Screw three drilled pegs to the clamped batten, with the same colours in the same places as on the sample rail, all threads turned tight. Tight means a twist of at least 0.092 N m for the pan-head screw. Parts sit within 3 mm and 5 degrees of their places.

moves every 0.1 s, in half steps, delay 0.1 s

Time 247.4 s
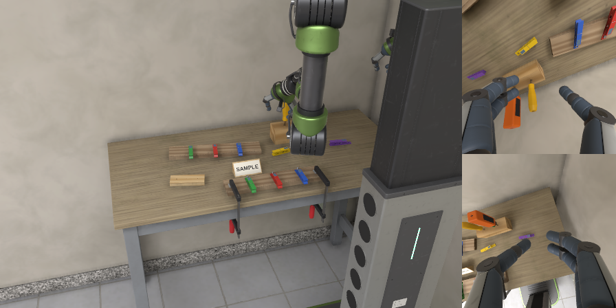C532 R641665671492587549600506506025t500478645i512520646m488521646e657663571 L544701657497588548407480532064t500541645i512460647m488460647e551663539

L575460603478568524500
L576462605473566522500
L576466605465564519500
L576470605462560516500
L571478597459554513500
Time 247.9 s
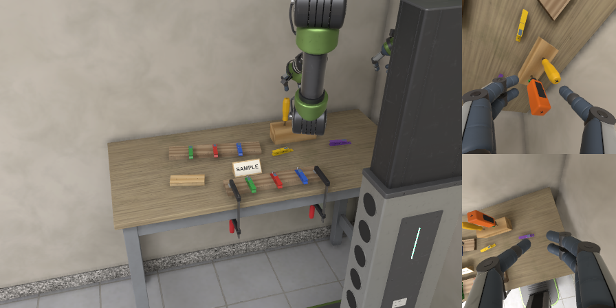C532 R641665671492587549600506506025t500478645i512520646m488521646e657663571 L560693679502595532438476575064t500541645i512460647m488460647e555659564

L563486588460546511500
L551494570465540508500
L540500553470534506500
L523502530482522504500
L510500512491512501500
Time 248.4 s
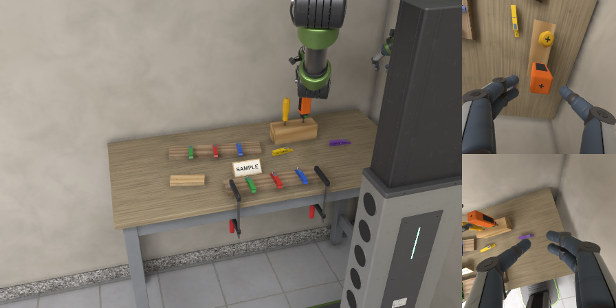C532 R641666671492587549600506506025t500478645i512520646m488521646e657663571 L573692697500600504468496595064t500541645i512460647m488460647e561643593

hold
hold
L499498497
hold
hold
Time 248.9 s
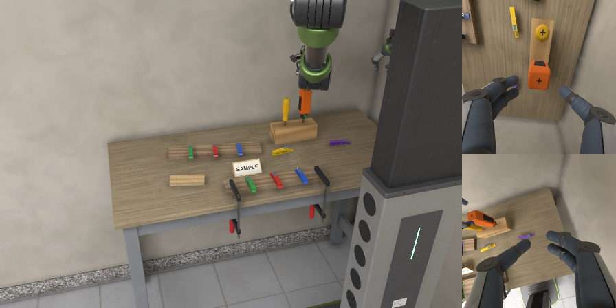C532 R641665671492587549600506506025t500478645i512520646m488521646e657663571 L574692698500600500473500596064t500541645i512460647m488460647e562640596

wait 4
L498498495
hold
L498498495
hold
hold
L493520495
L492546493
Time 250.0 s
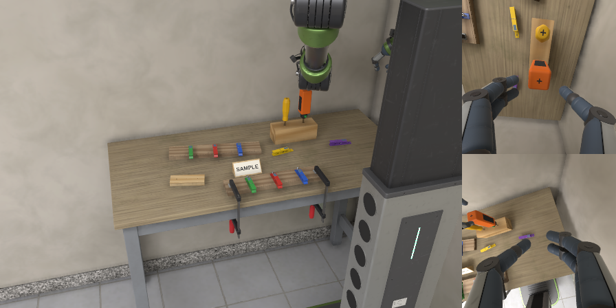C532 R641665671492587549600506506025t500478645i512520646m488521646e657663571 L574692698500600500473500596064t500541645i512460647m488460647e562640596

L490572492
L494584493
L495586496
L497582497
L499568497
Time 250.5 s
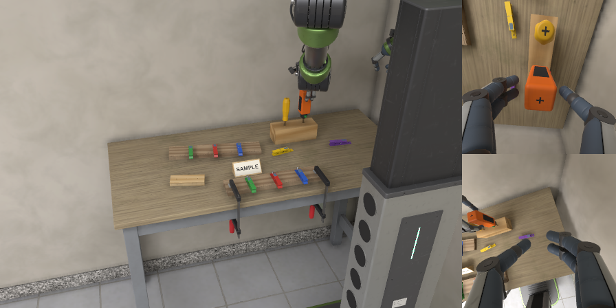C532 R641665671492587549600506506025t500478645i512520646m488521646e657663571 L573706698500600500473500596064t500541645i512460647m488460647e562640596

L499550497
L500528496
hold
hold
L499500497
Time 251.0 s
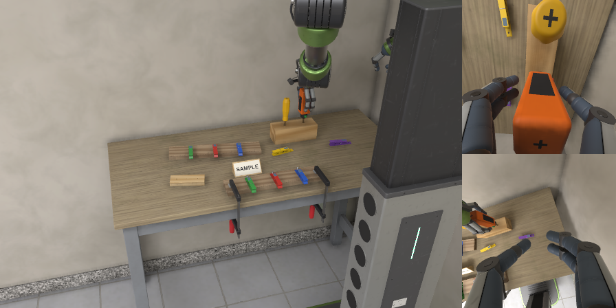C532 R641665671492587549600506506025t500478645i512520646m488521646e657663571 L573716698500600500473500596064t500541645i512460647m488460647e562639598

hold
hold
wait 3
Lt500495500i500505500m500505500
hold
Lt500495500i500505500m500505500
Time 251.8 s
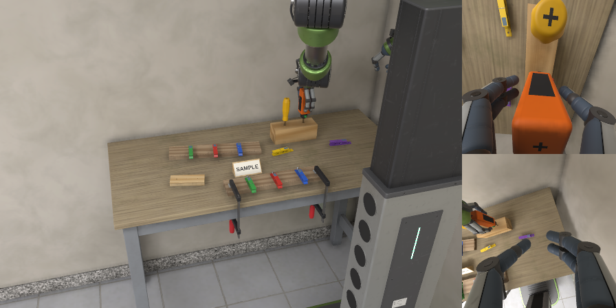C532 R641665671492587549600506506025t500478645i512520646m488521646e657663571 L573716698500600500473500596063t500541645i512461647m488460647e562638598

Lt500495500i500505500m500505500
Lt500495500i500505500m500505500
Lt500495500i500505500m500505500
Lt500495500i500505500m500506500
Lt500495500i500505500m500506500
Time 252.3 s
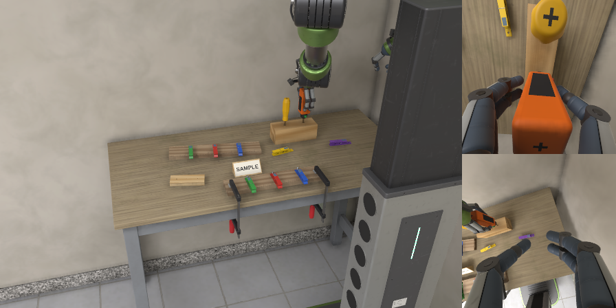C532 R641665671492587549600506506025t500478645i512520646m488521646e657663571 L573716698500600500473500596047t500533645i512468647m488468647e562638598

Lt500495500i500505500m500506500
Lt500495500i500506500m500506500
Lt500501500i500502500m500501500
Lt500491498i500507498m500508498
Lt500481493i500514495m500515495
Lt500473489i500520493m500521493
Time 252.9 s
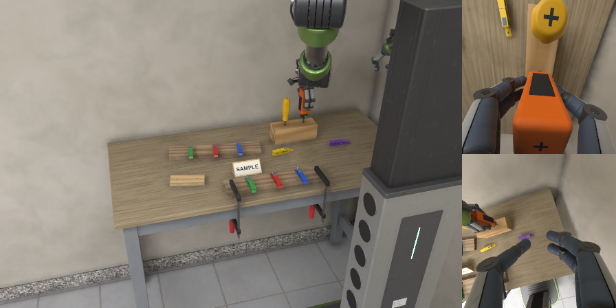C532 R641665671492587549600506506025t500478645i512520646m488521646e657663571 L573716698500600500473500596038t500529646i512474647m488474647e562638598

Lt500474490
Li500520494m500521493
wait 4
L499494497
hold
hold
hold
L499460497
L499422497
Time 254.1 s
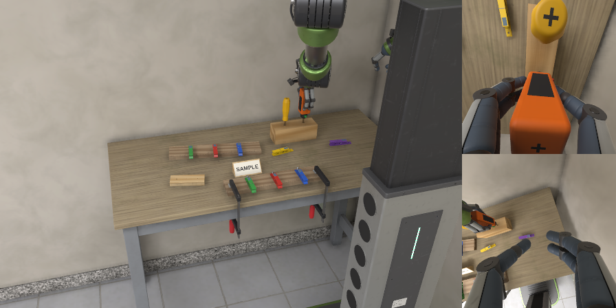C532 R641665671492587549600506506025t500478645i512520646m488521646e657663571 L573716698500600500473500596035t500527645i512474646m488474647e562638598

L498388495
L497378486500496500500
L492390459500486500500
L486414429500476500500
L481442397500466500500
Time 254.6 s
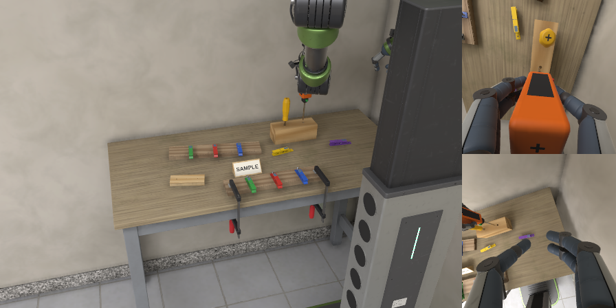C532 R641665671492587549600506506025t500478645i512520646m488521646e657663571 L572695695500600500469500595035t500527645i512474646m488474647e561642594

L475462378500458500500
L473480366499452502500
L473490362499446502500
L473500362499444502500
L474508362500442500500
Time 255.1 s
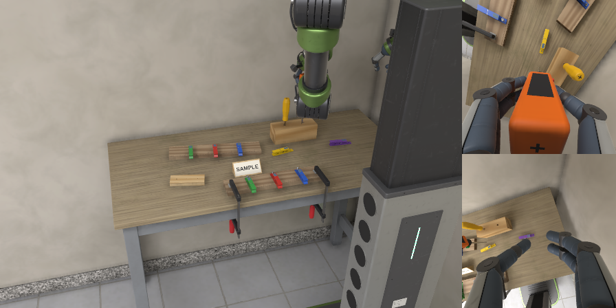C532 R641665671492587549600506506025t500478645i512520646m488521646e657663571 L568689669500600501441499581035t500527645i512474646m488474647e559654575

L473516362498442499500
L472524364498442499500
L474532364499446502500
L474540369499450502500
L475552378499456502500
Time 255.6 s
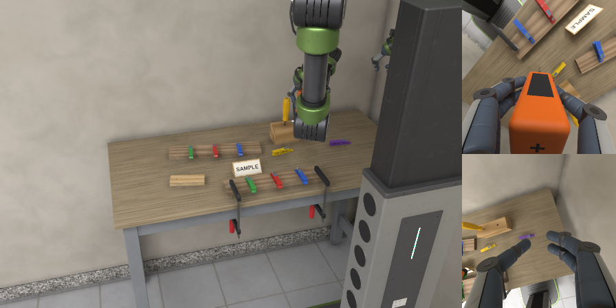C532 R641665671492587549600506506025t500478645i512520646m488521646e657663571 L562694641499600501414499551035t500527645i512474646m488474647e555661554

L478560394500462500500
L486558424498472499500
L491548456498482499500
L496530482
L498514493
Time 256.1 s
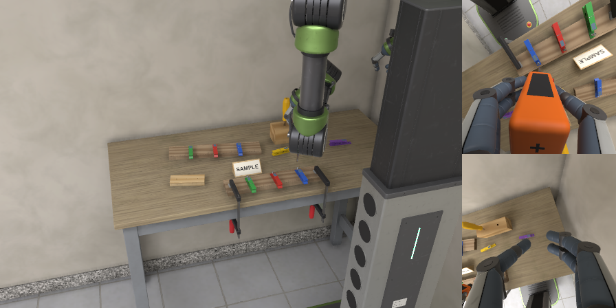C532 R641665671492587549600506506025t500478645i512520646m488521646e657663571 L559705624499600501405499530035t500527645i512474646m488474647e551663538

hold
hold
R500498496
hold
hold
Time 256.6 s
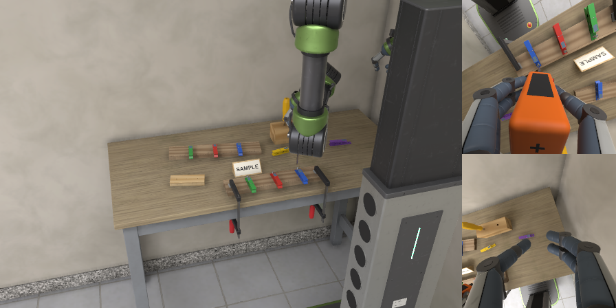C532 R641665671492587549600506506025t500478645i512520646m488521646e657663571 L559706624499600500405499530035t500527645i512474646m488474647e551663537

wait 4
L501500498
hold
hold
hold
L500500494501500498500
L500504489
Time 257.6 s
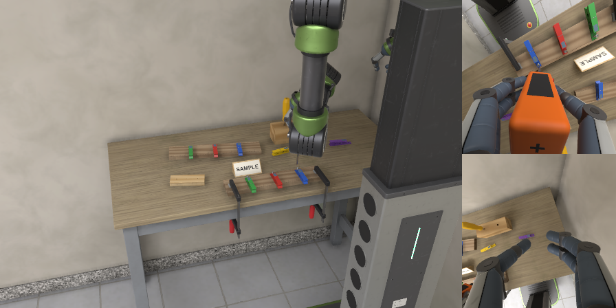C532 R641665671492587549600506506025t500478645i512520646m488521646e657663571 L559707624499600500405499530035t500527645i512474646m488474647e551663537

L498506489501500496500
L499508491501500498500
L500508496
L499508497
L501508498
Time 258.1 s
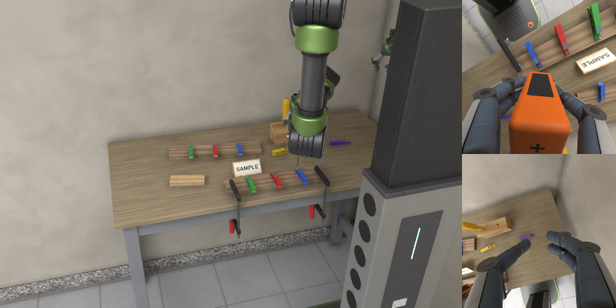C532 R641665671492587549600506506025t500478645i512520646m488521646e657663571 L559709623501600501405501530035t500527645i512474646m488474647e550663535

L501508498
L501510498
L499512497
hold
Lt500477492i500521493m500522492
